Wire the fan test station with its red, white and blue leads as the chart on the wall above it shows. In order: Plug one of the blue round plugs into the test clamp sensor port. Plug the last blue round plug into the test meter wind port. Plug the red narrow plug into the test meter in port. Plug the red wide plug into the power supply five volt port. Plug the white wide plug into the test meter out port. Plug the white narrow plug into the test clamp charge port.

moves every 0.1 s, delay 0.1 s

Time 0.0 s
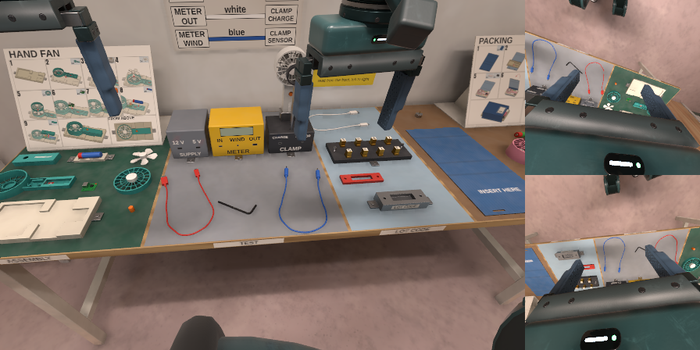C542 R530547327500600501402500479110e600503304 L448535315499600500402499478110e395493263

hold
B501499500
B505495502
B510490503
B515485505
B519480506
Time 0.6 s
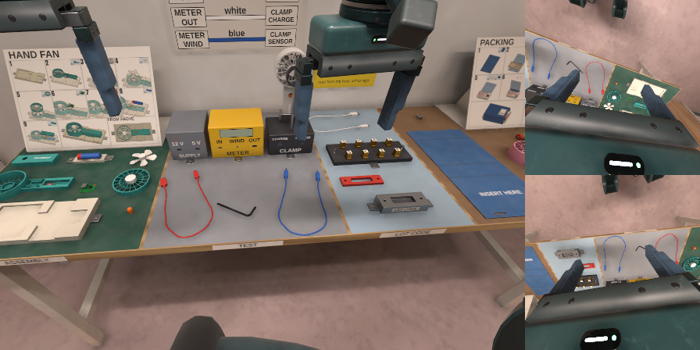C542 R530546327500600501402500479110e600503305 L448535315499600500402499478110e396493263

B523476508
B527473509
B530470510
B532467511
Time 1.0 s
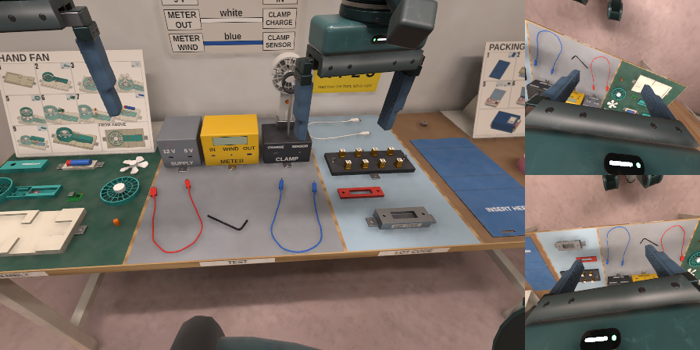C542 R530546327500600501402500479110e601503307 L448535315499600500402499478110e397493264

B534466511
B535465512
B536464512
B536463512
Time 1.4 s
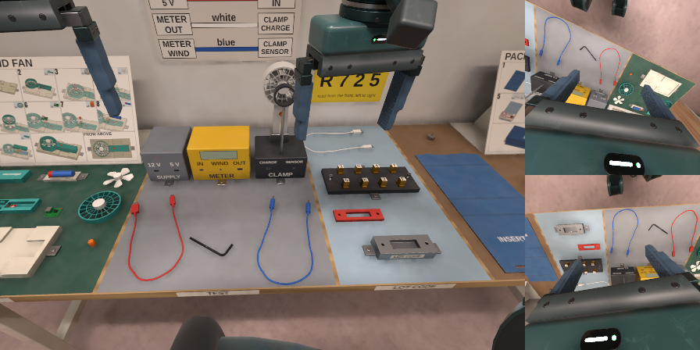C542 R530547327500600501402500479110e602503307 L448535315499600500402499478110e397493264

B535464511
B533466511
B531469511
B529471510
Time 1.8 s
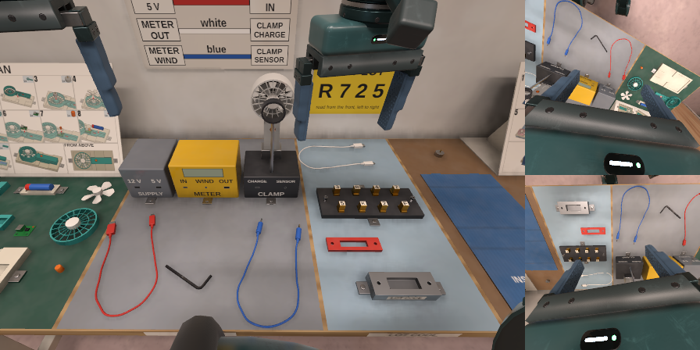C542 R530547327500600501402500479110e601503307 L448535315499600500402499478110e396493264

B526474508
B522478507
B517483506
B513487504
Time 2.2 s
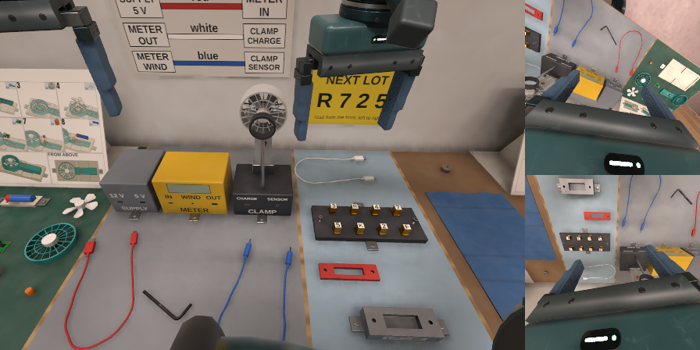C542 R530547327500600501402500479110e600503304 L448535315499600500402499478110e395493262

B508491503
hold
hold
hold
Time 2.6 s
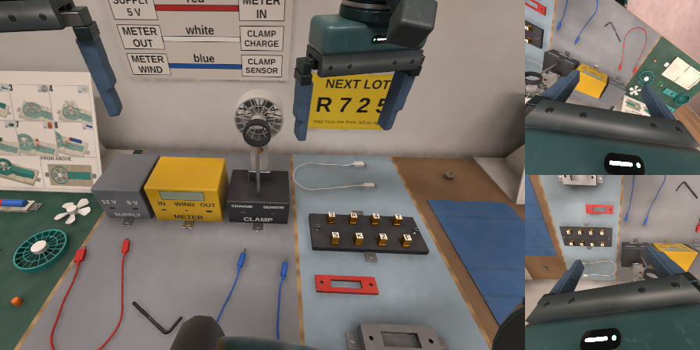C542 R530547327500600501402500479110e600503304 L448535315499600500402499478110e395493262

hold
hold
hold
hold
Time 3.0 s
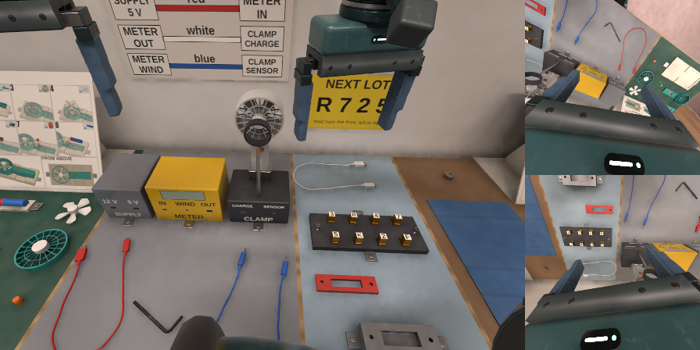C542 R530547327500600501402500479110e600503304 L448535315499600500402499478110e395493263

R499506499501501500460
R497514499503503500460
R494527498506506500460
R492538496508508500460
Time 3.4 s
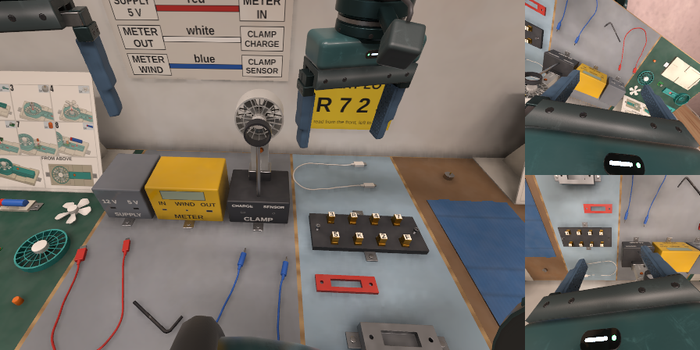C542 R529553326500600506401501483087e600505305 L448535315499600500402499478110e395493263

R490545495509509500460e496505506
R489549495510510500460e490503509
R489551494511511500460e484504514
R489552494511511500465e478506518
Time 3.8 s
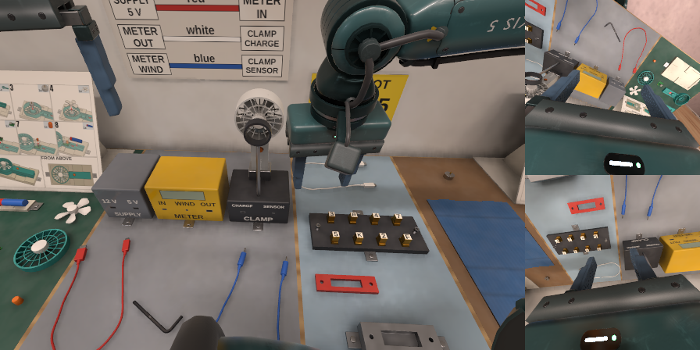C542 R524574324503598520400503499051e596507310 L448535315499600500402499478110e396493263

R490551494511511500500e471509521
R490551494511511501500e465513523
R489550494510511501500
R489549494510510500500
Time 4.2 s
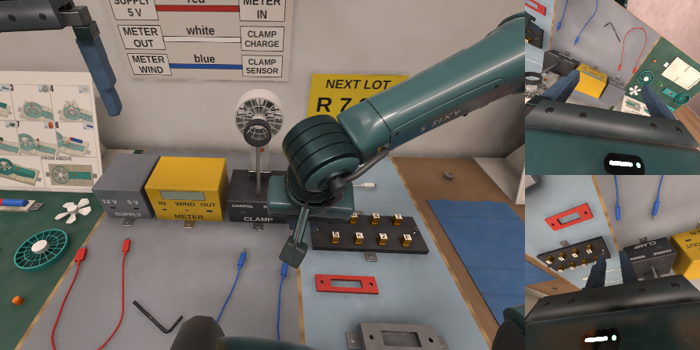C542 R520597322507594535401502516025e581512320 L448535315499600500402499478110e395493263

R487546492507507500500
R486540491504504501500
R489528492502502501500
R493516495
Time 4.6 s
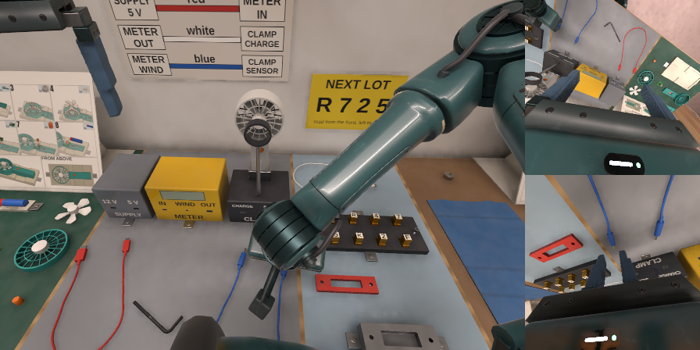C542 R514614318510591541403500523025e564524327 L448535315499600500402499478110e396493263

R497507498
R499502499
hold
hold
hold
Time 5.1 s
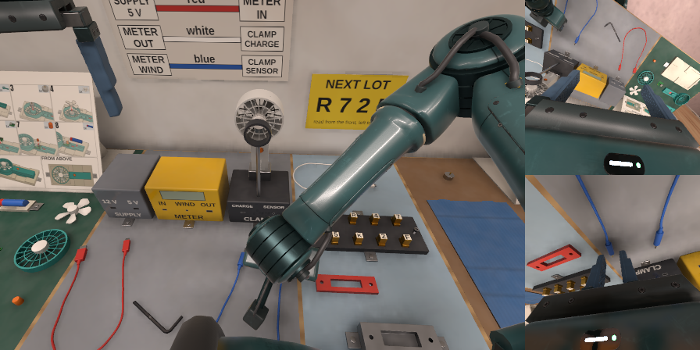C542 R514616318510591541403500523025e563526327 L448535315499600500402499478110e395493263

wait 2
R502504503500499500500
R504510506500497500500
R505516507500496500500
R505519507500496500500
R504516505
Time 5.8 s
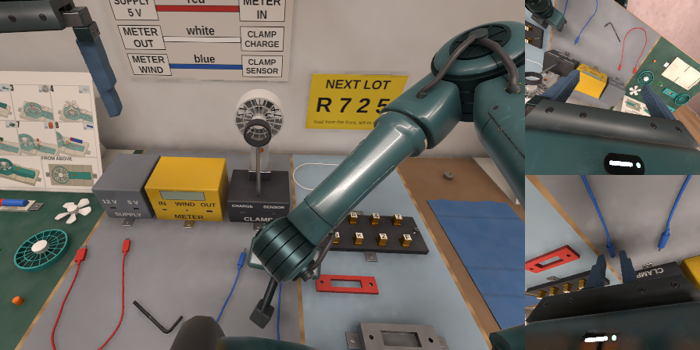C542 R515621320508591541402500519025e565530327 L448535315499600500402499478110e395493263

R501511501
R501511501e496504501
R501513501
hold
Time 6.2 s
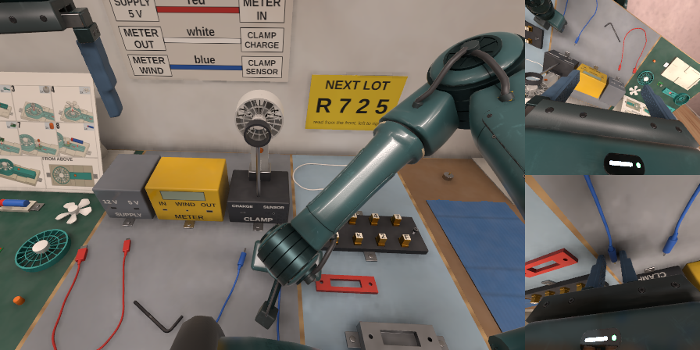C542 R515622321508590542402500518025e564530328 L448535315499600500402499478110e395493263

R501514501
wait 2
R500506500
R500499499
R499498497
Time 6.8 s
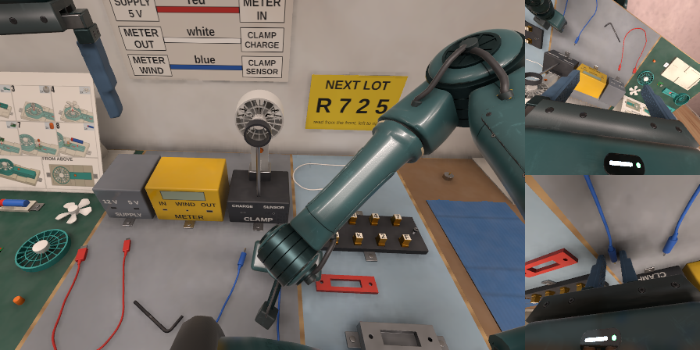C542 R516622321508591542402500518025e565529327 L448535315499600500402499478110e395493263

R499498495
R499499493
R499499494
hold
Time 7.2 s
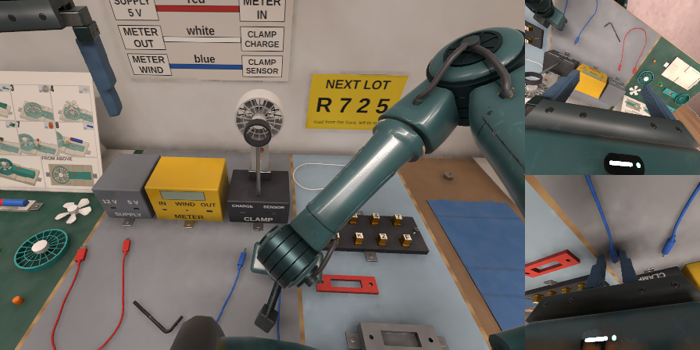C542 R515622319507591541402500518025e564529327 L448535315499600500402499478110e395493263

R499500499
R500503500
R500504500
R500503500
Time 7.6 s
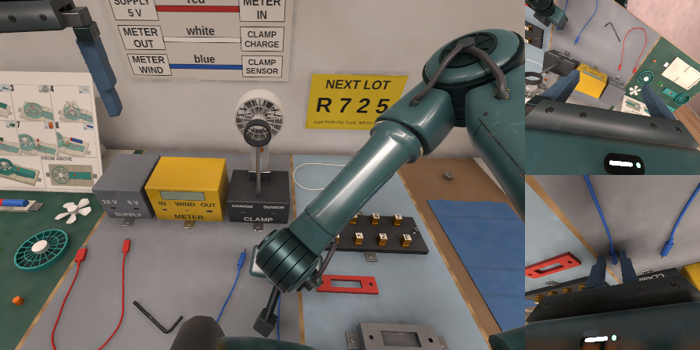C542 R515622318507591541402500518025e563530328 L448535315499600500402499478110e395493263

hold
hold
R500502500500500500475
hold
hold
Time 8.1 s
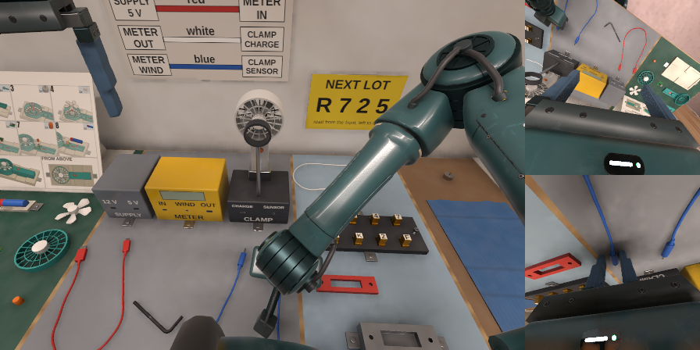C542 R515622318507591542402500518017e563530328 L448535315499600500402499478110e395493263

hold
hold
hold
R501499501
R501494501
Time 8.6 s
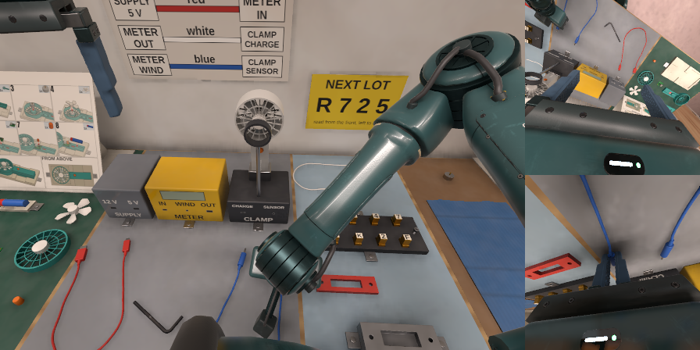C542 R515622318507591542402500518011e563530328 L448535315499600500402499478110e395493263

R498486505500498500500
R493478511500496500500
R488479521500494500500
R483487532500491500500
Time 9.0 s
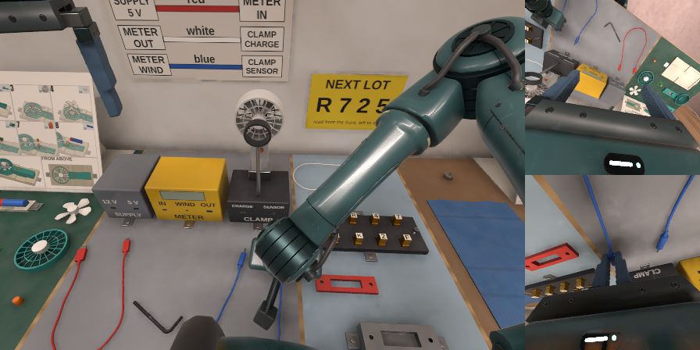C542 R513615321506591542401500514011e566524326 L448535315499600500402499478110e395493263

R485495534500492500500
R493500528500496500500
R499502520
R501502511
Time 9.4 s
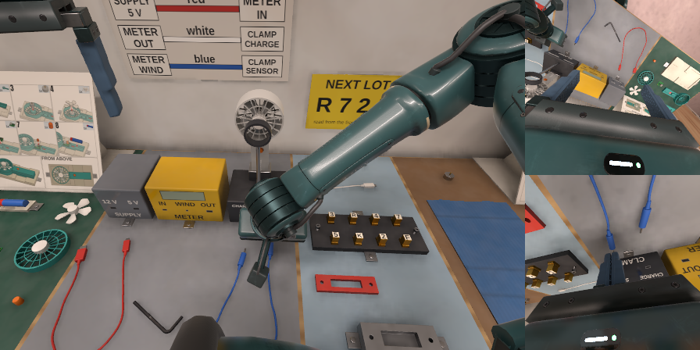C542 R508613334502591542400500505000e568522326 L448535315499600500402499478110e395493263

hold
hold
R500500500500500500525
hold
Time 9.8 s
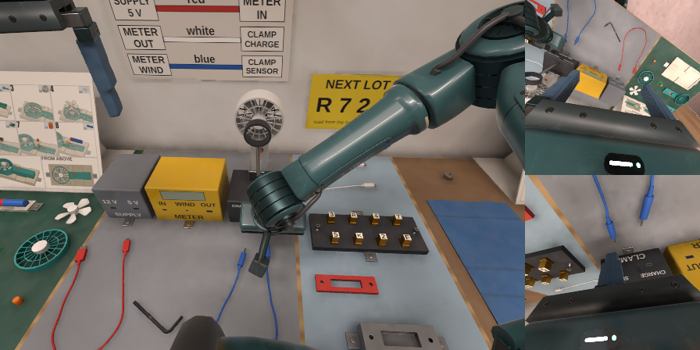C542 R508614336502591542400500505000e568523326 L448535315499600500402499478110e395493263

hold
hold
hold
hold
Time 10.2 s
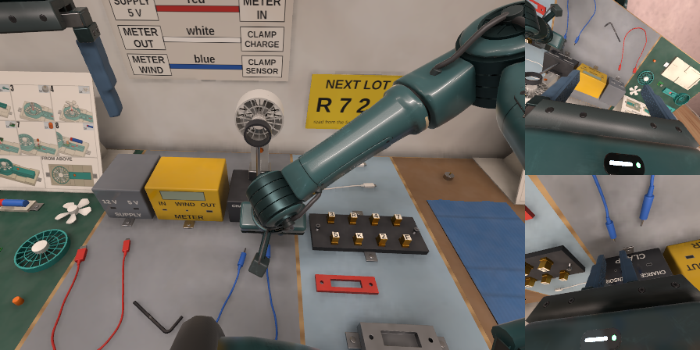C542 R508614336502591542400500505025e568523326 L448535315499600500402499478110e395493263

hold
R499502496
R497505492500499500500
R495510486
R494514482501498500500
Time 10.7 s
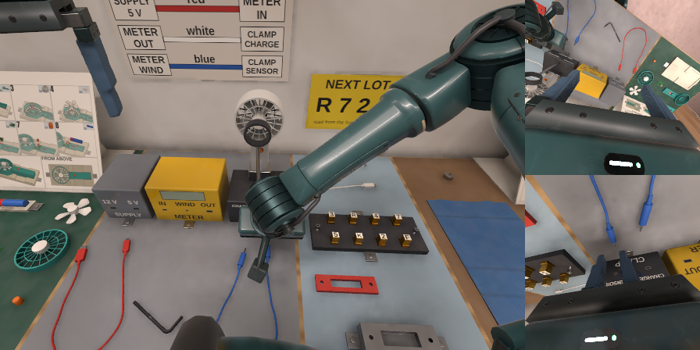C542 R507616333502591542400500504025e566524326 L448535315499600500402499478110e395493263

R496515486
R498515494
R500512499
R500507500
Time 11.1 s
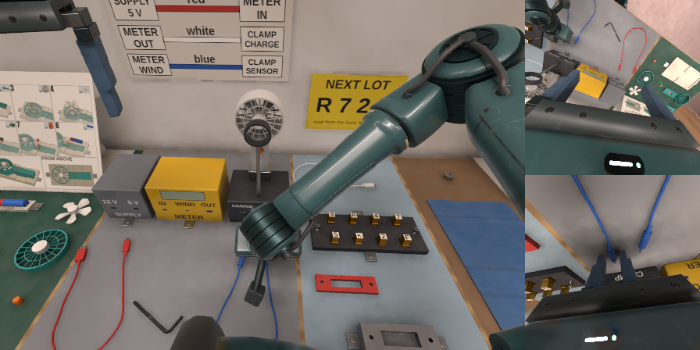C542 R506622329501590543400500503025e562529328 L448535315499600500402499478110e395493263

R500503500
hold
hold
R500503500499500500475
hold
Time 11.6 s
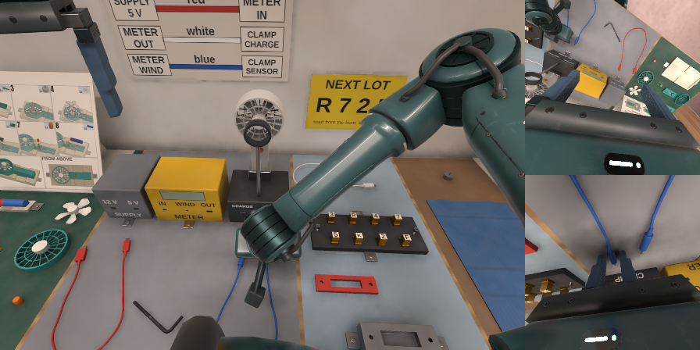C542 R506622329501590543400500503020e562529328 L448535315499600500402499478110e395493263

hold
hold
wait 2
R501500500
R501495500
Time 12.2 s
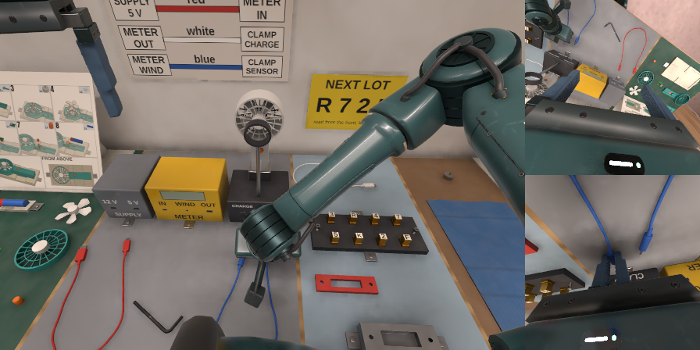C542 R506622329501591542400500503011e562529328 L448535315499600500402499478110e395493263

R502486502
R504475505500501500500
R506476510500502500500
R504488517
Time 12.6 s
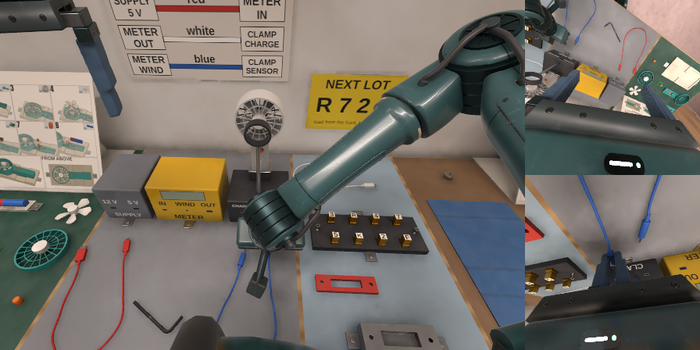C542 R508614331502591542400500504011e567523326 L448535315499600500402499478110e395493263

R502499520
R501502516
R501501510
hold
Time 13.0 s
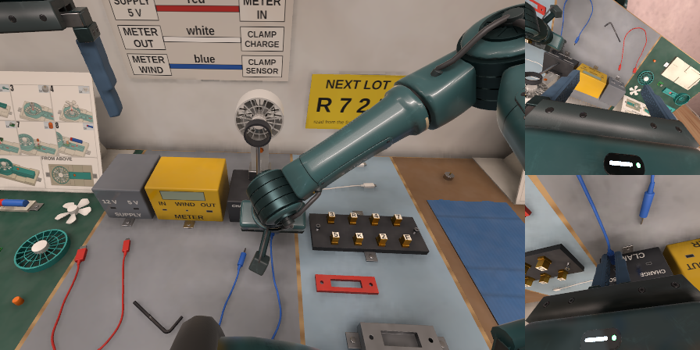C542 R508614338502591542400500504011e569523326 L448535315499600500402499478110e395493263

hold
hold
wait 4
R501500502
R502500503
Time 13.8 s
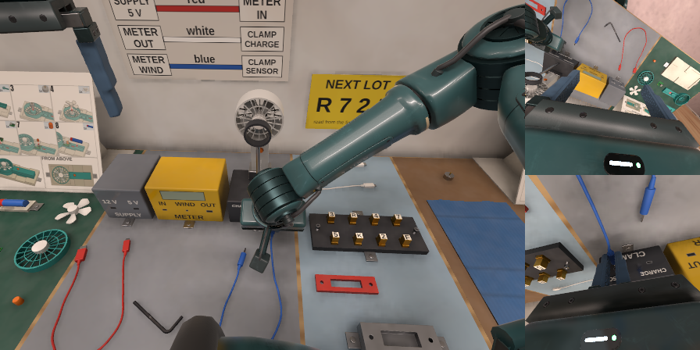C542 R509614338502591542400500504011e569523326 L448535315499600500402499478110e395493263

R502500504
R501499505
R501499506
R501500507
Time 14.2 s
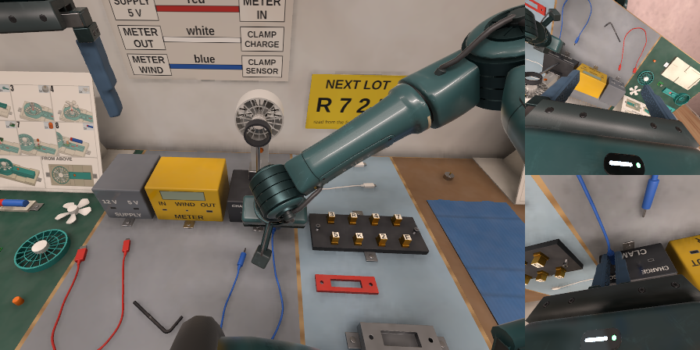C542 R509614340502591542400500504011e570523326 L448535315499600500402499478110e395493263

R501501508
R500500507e500498500
R500500506e499498500
Re500499500
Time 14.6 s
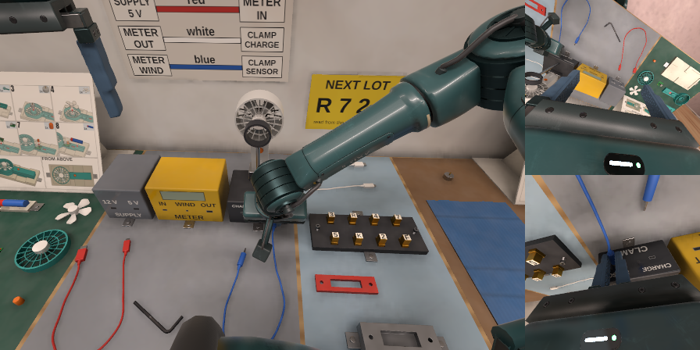C542 R509614342502591541400500504011e570523326 L448535315499600500402499478110e395493263

hold
hold
R500500505
R500500507
R500500510
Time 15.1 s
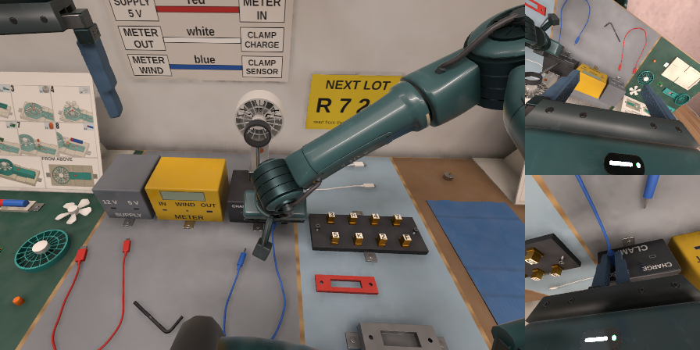C542 R509614343502591541400500504011e570523326 L448535315499600500402499478110e395493263

R500500512
hold
hold
R500500507
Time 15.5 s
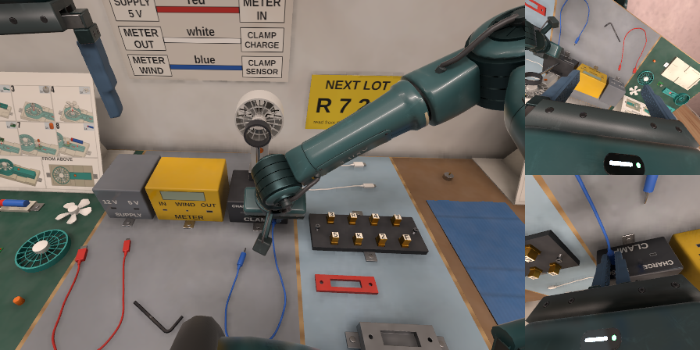C542 R509614345502591541400500504011e570523326 L448535315499600500402499478110e395493263

hold
hold
R500500503
R500500499
R500500498
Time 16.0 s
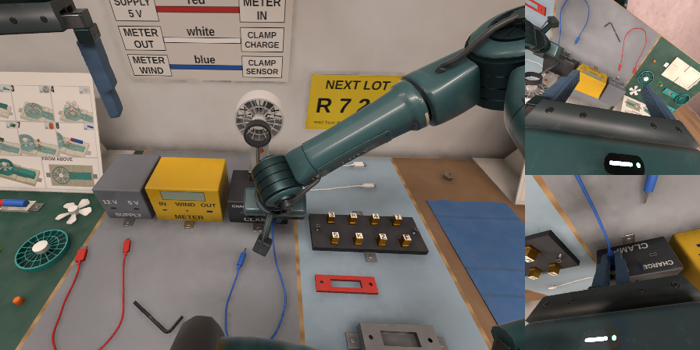C542 R509614344502591542400500504011e571523325 L448536315499600500402499478110e395493262

hold
hold
R500499498500500500512
hold
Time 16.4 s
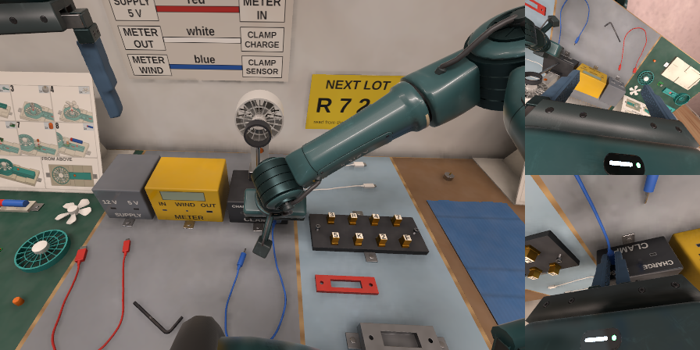C542 R509614344502591542400500504013e570523325 L448536315499600500402499478110e395493262

hold
hold
R500497499
R500491497
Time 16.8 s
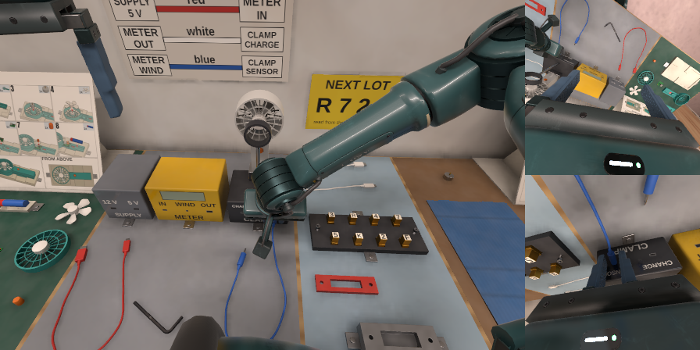C542 R509614344502591542400500504023e570523325 L448536315499600500402499478110e395493263

R496484490500501500500
R490477481500503500503
R482479471500506500500e477487499
R472491463500510500500e459494502
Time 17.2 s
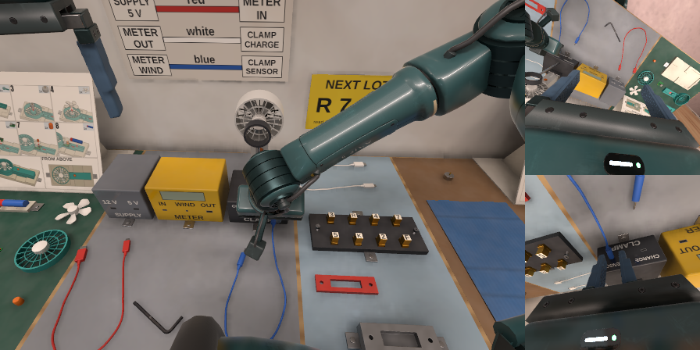C542 R505605336504590542400500509026e566518325 L448535315499600500402499478110e395493263

R470507464500510500500e451506503
R475522470499507500500
R483526479499504500500
R490521488
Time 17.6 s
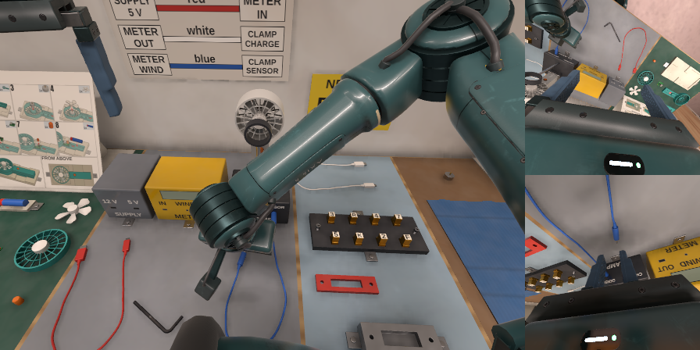C542 R495611323509591541402500520026e548523326 L448535315499600500402499478110e396493263

R495512495
R499505498
hold
hold
